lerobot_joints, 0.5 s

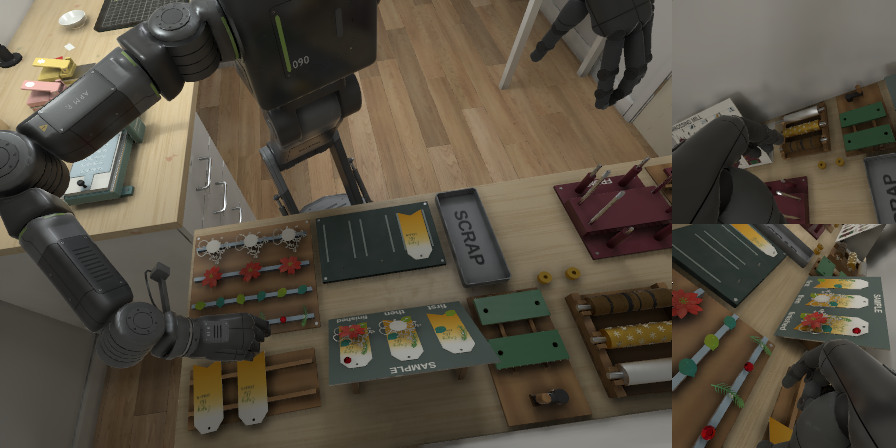R joints 79 74 -99 87 127 -55 -74, 417 -379 75, -3 2 -100, 34 94 1, 37, tips 15 11 124, 15 82 125, 6 43 75, -10 40 66, -22 39 59. L joints 105 53 -70 114 79 -97 58, 440 211 401, 0 0 -100, -100 0 0, 96, tips 15 12 123, 21 -106 124, 4 -106 125, -13 -107 122, -28 -104 102. Torso joints 374. Base. Camera 664 -251 747, -48 18 -86, 49 87 -9
{"right_j1.pos": 79.0, "right_j2.pos": 73.6, "right_j3.pos": -99.4, "right_j4.pos": 86.7, "right_j5.pos": 127.0, "right_j6.pos": -55.0, "right_j7.pos": -74.4, "right_grip.pos": 38, "right_thumb_x.pos": 15.1, "right_thumb_y.pos": 10.9, "right_thumb_z.pos": 124.4, "right_index_x.pos": 15.0, "right_index_y.pos": 82.3, "right_index_z.pos": 125.1, "right_middle_x.pos": 6.3, "right_middle_y.pos": 43.2, "right_middle_z.pos": 74.5, "right_ring_x.pos": -9.9, "right_ring_y.pos": 40.0, "right_ring_z.pos": 65.8, "right_little_x.pos": -21.7, "right_little_y.pos": 39.4, "right_little_z.pos": 59.2, "left_j1.pos": 105.2, "left_j2.pos": 52.7, "left_j3.pos": -69.8, "left_j4.pos": 113.7, "left_j5.pos": 78.9, "left_j6.pos": -97.4, "left_j7.pos": 58.1, "left_grip.pos": 100, "left_thumb_x.pos": 15.1, "left_thumb_y.pos": 12.0, "left_thumb_z.pos": 123.1, "left_index_x.pos": 21.1, "left_index_y.pos": -105.7, "left_index_z.pos": 124.2, "left_middle_x.pos": 4.0, "left_middle_y.pos": -106.2, "left_middle_z.pos": 125.3, "left_ring_x.pos": -12.5, "left_ring_y.pos": -106.9, "left_ring_z.pos": 121.6, "left_little_x.pos": -28.1, "left_little_y.pos": -104.4, "left_little_z.pos": 102.2, "t1.pos": 374.5, "forward.pos": 0.0, "left.pos": 0.0, "turn_left.pos": 0.0}

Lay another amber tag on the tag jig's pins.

{"right_j1.pos": 74.9, "right_j2.pos": 60.8, "right_j3.pos": -96.0, "right_j4.pos": 60.2, "right_j5.pos": 133.1, "right_j6.pos": -62.7, "right_j7.pos": -87.6, "right_grip.pos": 38, "right_thumb_x.pos": 15.1, "right_thumb_y.pos": 10.6, "right_thumb_z.pos": 124.4, "right_index_x.pos": 15.0, "right_index_y.pos": 82.1, "right_index_z.pos": 125.1, "right_middle_x.pos": 6.4, "right_middle_y.pos": 43.5, "right_middle_z.pos": 73.9, "right_ring_x.pos": -9.9, "right_ring_y.pos": 40.0, "right_ring_z.pos": 65.8, "right_little_x.pos": -21.3, "right_little_y.pos": 39.9, "right_little_z.pos": 58.9, "left_j1.pos": 105.1, "left_j2.pos": 52.8, "left_j3.pos": -69.8, "left_j4.pos": 113.9, "left_j5.pos": 78.8, "left_j6.pos": -97.2, "left_j7.pos": 58.2, "left_grip.pos": 100, "left_thumb_x.pos": 15.1, "left_thumb_y.pos": 12.0, "left_thumb_z.pos": 123.1, "left_index_x.pos": 21.1, "left_index_y.pos": -105.7, "left_index_z.pos": 124.2, "left_middle_x.pos": 4.0, "left_middle_y.pos": -106.2, "left_middle_z.pos": 125.3, "left_ring_x.pos": -12.5, "left_ring_y.pos": -106.9, "left_ring_z.pos": 121.6, "left_little_x.pos": -28.1, "left_little_y.pos": -104.4, "left_little_z.pos": 102.2, "t1.pos": 376.1, "forward.pos": 0.0, "left.pos": 0.1, "turn_left.pos": 0.0}
